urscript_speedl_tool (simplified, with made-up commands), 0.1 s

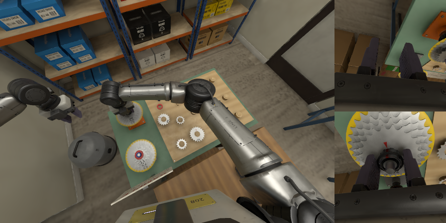R -210 542 215, 0 100 0, 91 0 42, 41. L -429 485 164, 9 98 -15, 85 0 52, 37. Base. Camera 687, 0 93 36, 100 0 0

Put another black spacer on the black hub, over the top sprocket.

right: speedl(in_tool([0.001, -0.001, 0.032, 0.00, 0.00, 0.00]), a=5)
right: rq_move(115)
left: speedl(in_tool([0.000, 0.000, 0.000, 0.00, 0.00, 0.00]), a=5)
left: rq_move(155)
set_base([0.000, 0.000, 0.00])
